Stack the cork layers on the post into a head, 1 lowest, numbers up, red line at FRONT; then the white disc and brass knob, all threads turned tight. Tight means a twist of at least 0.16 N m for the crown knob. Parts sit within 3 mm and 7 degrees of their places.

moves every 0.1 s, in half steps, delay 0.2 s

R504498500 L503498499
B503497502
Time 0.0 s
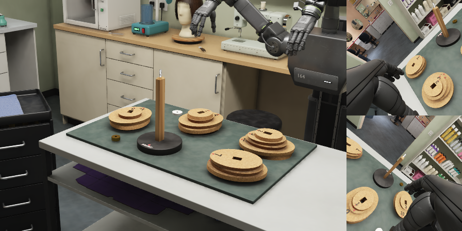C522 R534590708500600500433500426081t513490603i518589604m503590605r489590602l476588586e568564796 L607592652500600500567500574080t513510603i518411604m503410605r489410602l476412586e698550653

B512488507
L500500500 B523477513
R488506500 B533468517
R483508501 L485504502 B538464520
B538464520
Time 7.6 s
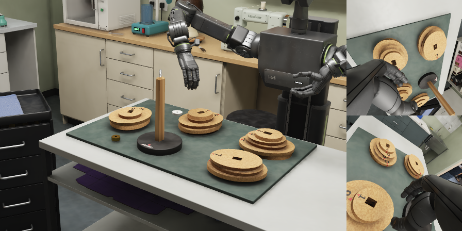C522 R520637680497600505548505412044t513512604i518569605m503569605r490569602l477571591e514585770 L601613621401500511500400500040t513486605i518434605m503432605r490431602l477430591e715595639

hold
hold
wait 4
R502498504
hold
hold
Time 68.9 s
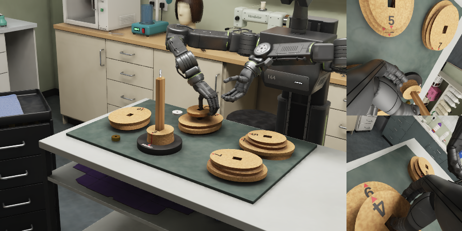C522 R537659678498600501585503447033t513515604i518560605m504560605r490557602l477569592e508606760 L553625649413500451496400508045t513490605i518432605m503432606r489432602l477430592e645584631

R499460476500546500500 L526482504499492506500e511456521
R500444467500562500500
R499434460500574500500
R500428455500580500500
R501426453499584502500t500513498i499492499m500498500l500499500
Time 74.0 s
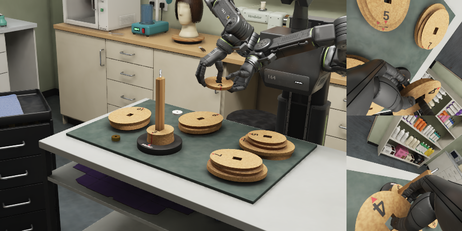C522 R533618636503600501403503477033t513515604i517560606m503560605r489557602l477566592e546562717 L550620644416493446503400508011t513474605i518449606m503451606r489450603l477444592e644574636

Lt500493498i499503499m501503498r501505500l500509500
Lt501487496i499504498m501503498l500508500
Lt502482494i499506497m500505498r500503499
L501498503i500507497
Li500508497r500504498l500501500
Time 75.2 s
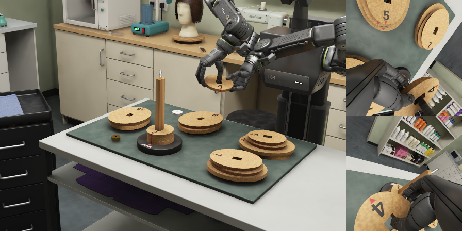C522 R533618636503600501403503477034t513514604i517560606m503560605r490556602l477565592e546562717 L549620644416493446503400508008t514472605i518450605m503453605r489456603l476456592e644574637

R502498504t500498500i500503500m500503500r500503500l500504500
R502496504t500494500i500507500m500507500r500508500l500505500
R502490504t500494500i500509499m500507500r500511500l501504500
R502484504t500497500i500506499r500510500l500503500
R501470506m501503500 Lt499484495
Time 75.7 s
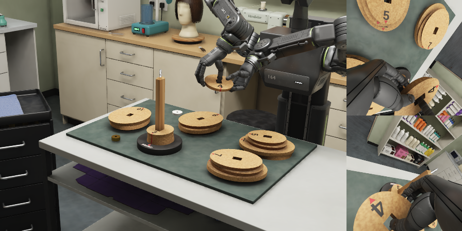C522 R533618637503600501403503477046t513509604i517567606m503567605r490564602l477571592e546562718 L550620644416493446503400508008t514472605i518450605m503453605r489456603l476456592e644574637

R498456511500498500500 L497496501500502500500
R493442531500490500500 L482486498500508500500
R486432553499480502500e489462566 L463474496498516499500
R477426585499468502500e481450606 L433458491498530499500
R470428611499458502500e466456637 L405442486498542499500
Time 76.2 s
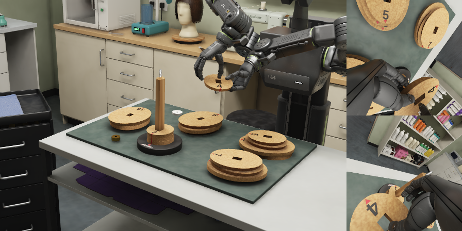C522 R533611639503600501403503474050t513508604i517570605m503570605r490570602l476573592e545559723 L548619644415493448503400508008t513472605i518450605m503453605r489456603l476456592e644574637

R468450631500450500500e442482657 L382430481497552498500
R466478637499446502500e422516666 L366424477497560498500
R465520639499444502500e413546665 L358428475497564501500
R467554632499444502500e406580658 L356438474496562502500t498484494
R472572620500448500500e406610639 L371458476497556505500
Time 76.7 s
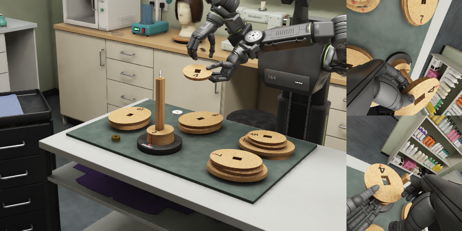C522 R526600662501600500416501446050t513508604i517570605m504570605r490570602l476573592e534556754 L527608641403496476502400508008t513472605i518450605m503453605r489456603l476456592e638575639

R477574604500454500500e423616619 L393480478497546505500
R483560579502466501500 L427496485500532504500
R489544555502476501500 L459504491501520503500
R498524529 L483504497501510503500
L497502498
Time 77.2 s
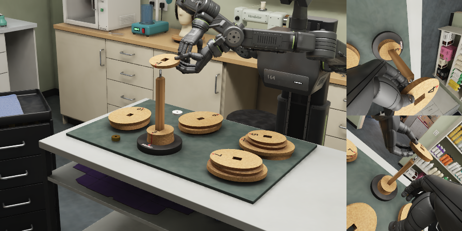C522 R520613683500600499437500422050t513508604i517570605m504570605r490570602l476573592e520575777 L503602638401495509506400508008t513472605i518450605m503453605r489456603l476456592e622589642

hold
hold
R501500503500500500500
hold
hold
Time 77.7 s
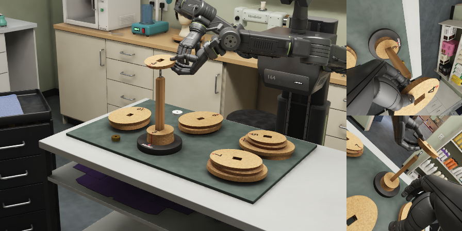C522 R520615685500600500440500420050t513508604i517570605m504570605r490570602l476573592e519577779 L502603638401494512507401508008t513472605i518450605m503453605r489456603l476456592e620591642

R504498500
hold
R506498499 L506496499
R507498497
hold
hold
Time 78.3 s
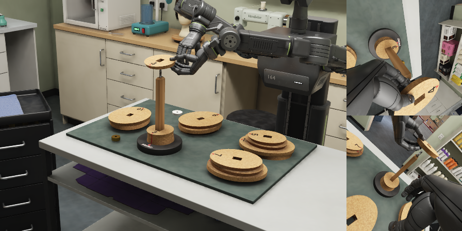C522 R520615685500600500440500420050t513508604i517570605m504570605r490570602l476573592e519577779 L502602637401494512507401508008t513472605i518450605m503453605r489456603l476456592e620591642

hold
Lt497484494m500503499r501504498
hold
hold
L506504499496502502500
L506512499491502504500
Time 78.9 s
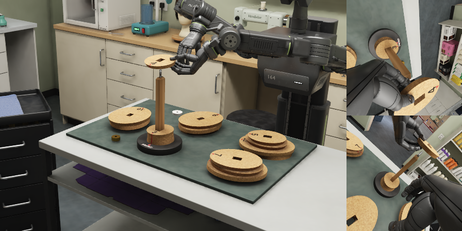C522 R520615685500600500440500420050t513508604i517570605m504570605r490570602l476573592e519577779 L502602637401494512507401508008t512472605i518450605m503452606r489456603l476456592e620591642

L507524497485502505500
L505534496483502504500
L505544496486502503500
L504546498489502503500
L506542499
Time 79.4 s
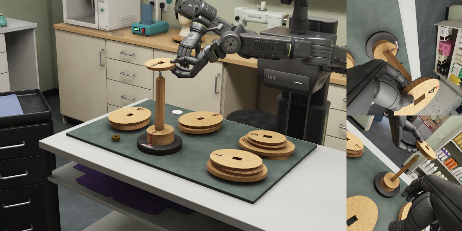C522 R520615685500600500440500420050t513508604i517570605m504570605r490570602l476573592e519577779 L502607637401493514509402516008t512472605i518450605m503452606r489456603l476456592e622592641

L504532500
L504520500
hold
hold
hold
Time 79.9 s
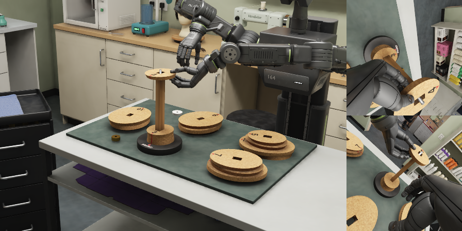C522 R520615685500600500440500420050t513508604i517570605m504570605r490570602l476573592e519577779 L502614636401493515510402519008t512472605i518450605m503452606r489456603l476456592e622594639

Lt499484495
hold
L503498502
hold
hold
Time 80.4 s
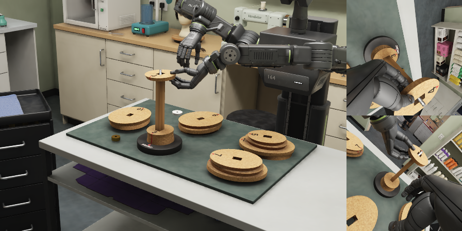C522 R520615685500600500440500420050t513508604i517570605m504570605r490570602l476573592e519577779 L502614637401493515510402519008t512472605i518450605m503452606r489456603l476456592e622595639

hold
Rt500495500i500505500m500505500r500505500l501502500 Lt499492498i500504499m500502500r500502499
R503496502t500490500i500511500m500511500r500511500l501506498 Lt500500499i500501500m500501500r500501500
Rt500485500i500513501m500515500r500513500l501510496 L502500501t500501500i500499500m500499500r500499500l500499500
Rt500485499i500512500m500515500r500512500l500511495 L502504501t500501500i500498500m500498500r500498500l500498500
L500510500t500501500i500497500m500497500r500497500l500497500
Ri500505499r500506500 L500518500t500502500i500497500m500497500r500497500l500496500
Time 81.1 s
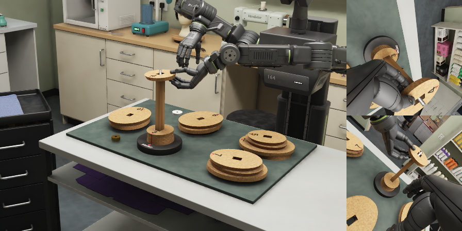C522 R520615685500600500440500420081t513492604i518585605m503587606r489585602l477584588e519577779 L502614637401493515510402519013t513475605i518448606m503451606r489454603l476455592e622595640

R503498499r500504500 L502536501t500507499i500492499m500490499r500488500l500491500
L503558502t500511499i500487499m500487499r500484500l500483500
L504582500t500513500i500485500m500484500r501481499l500483501
L504602500t500509500l499487500
L506612501m501494500l501491499
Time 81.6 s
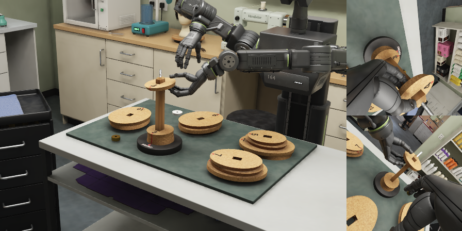C522 R520615685500600500440500420081t513490603i518587605m503589605r489590602l477586587e519576779 L501625636401493514510402519039t513487605i518434605m503436606r489436602l476436593e621599639

L508616503499500497500i500499500
L511606502500500488500
L513590501499500478500l500499500
L516568501499500464500
L518548502500500455500i500501500
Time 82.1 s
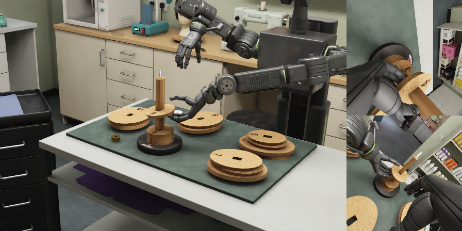C522 R520615685500600500440500420081t513490603i518587605m503589605r489590602l477586587e519576779 L502646636401500515503402519045t513490605i518431605m504432605r490432602l477430592e620608639

L528528504499500452500
L541516502500500458500
L563500497500500469500
L585488492
R508500498 L610472486503498495500
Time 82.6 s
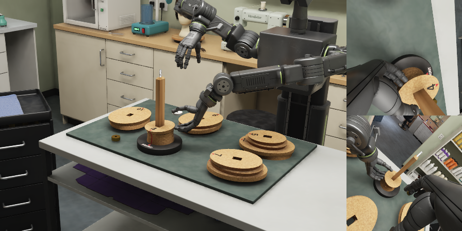C522 R520615685500600500440500420081t513490603i518587605m503589605r489590602l477586587e519576779 L510652636405527515476405519045t513490605i518432605m504432605r490432602l477430592e618606640

R513504494500498500500 L631458483504498505500
R531514481500496500500 L647444481508498510500e645442435
R550522465500492500500 L655434479509498513500
R575534443500488500500e499480431 L659430477509498515500
R598544427500484500500e499476403 L661428476509498515500
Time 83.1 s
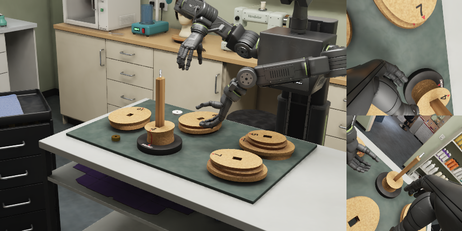C522 R525618682500600500442500418081t513490603i518587605m503589605r489590602l477586587e519575776 L536643632404523513479403515045t513490605i518432605m504432605r490432602l477430592e642595628

R616554412500480500500e507472379 L661428476511498516500
R627558407500478500500e518470365 L661428476511498516500
R631560403500478500500e530474354 L661428476511500516500
R633560401499478497500e541482348 L661428476509500515500
R633562401499478497500e549494347 L659428477509500515500
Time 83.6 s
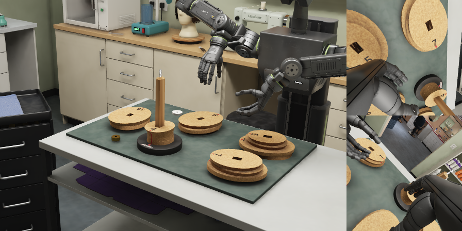C522 R545627666499600501453501412081t513490603i518587605m503589605r489590602l477586587e522569753 L564630627402513512488401509045t513490605i518432605m504432605r490432602l477430592e678592624

R631562403499478497500e557504349 L656430477509500515500
R626560409498478499500e559514360 L642436480510500514500
R616554417498480499500e561522376 L621444484509500513500
R592542432498484499500e552522403 L589458490506500509500
R568530451498488499500e541520431 L558470494
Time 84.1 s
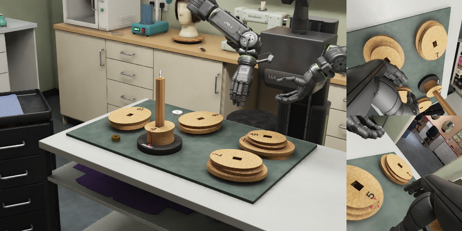C522 R570639647500600502466502406081t513490603i518587605m503589605r489590602l477586587e533569724 L594617622401503512497400502045t513490605i518432605m504432605r490432602l477430592e709601633

R539518472498492499500 L531482500502500504500
R519510488 L512490503
R507502497
hold
hold
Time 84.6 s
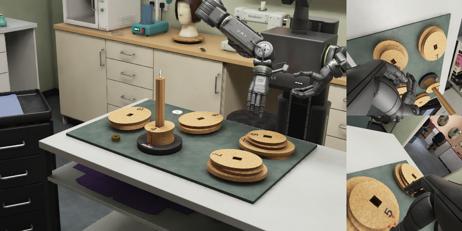C522 R579644640500600502471502404081t513490603i518587605m503589605r489590602l477586587e538572716 L601613621401500512500400500045t513490605i518432605m504432605r490432602l477430592e715604637

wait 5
R497500505 L498498503
R494500506 L495500504
hold
L497500505
hold
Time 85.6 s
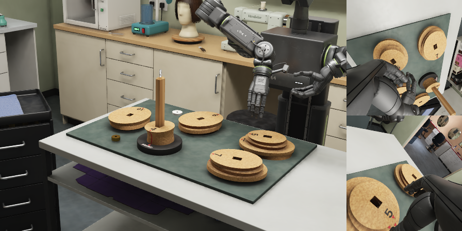C522 R579644640500600502471502404081t513490603i518587605m503589605r489590602l477586587e538572716 L601614621401500512500400500045t513490605i518432605m504432605r490432602l477430592e715603637

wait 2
Rr500499500
Ri501502499r500485501l500495502
Ri502502499m501500500r501459492l502475505
Rm502500500r502447467l505451490
Rr502459457l505452467
